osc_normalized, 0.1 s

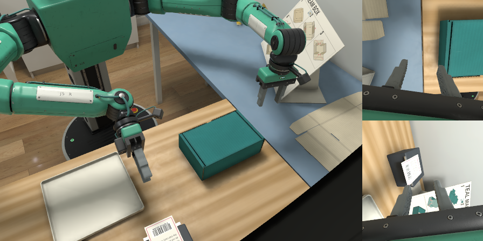R 766 -155 966, 92 -18 -36, 35 -6 93, 41. L 752 319 950, 4 -6 -100, -33 -94 5, 55. Base. Camera 1118 -309 1585, -54 40 -74, 59 81 1

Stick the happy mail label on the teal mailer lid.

[0.058, -0.018, -0.030, 0.000, 0.000, 0.000, 0.26, 0.038, 0.015, 0.003, 0.025, 0.021, 0.094, 0.06, 0.000, 0.000, 0.000]
